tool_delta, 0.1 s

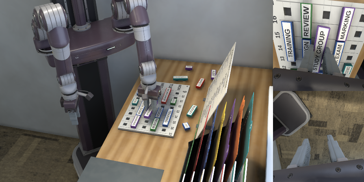R -353 1028 1232, 0 100 0, -2 0 -100, 42. L -17 1052 1303, 1 100 1, -92 0 40, 24. Base. Camera 1106, -5 59 81, 100 8 0

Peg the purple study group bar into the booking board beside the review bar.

R500500500500500500500 L530508510500501490476 B500500500
